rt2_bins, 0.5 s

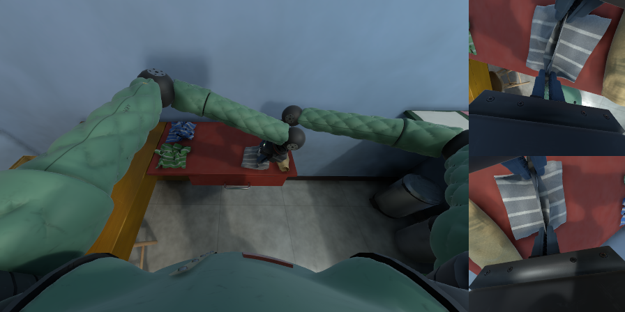R 682 -151 830, 0 48 -88, 15 87 47, 4. L 585 -130 828, 17 45 -88, -15 -87 -47, 9. Base. Head 0 52. Camera 140 -5 1434, 61 0 -79, 0 -100 0

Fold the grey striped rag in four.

0 126 110 99 133 126 128 242 127 111 101 133 128 125 245 128 128 128 128 128
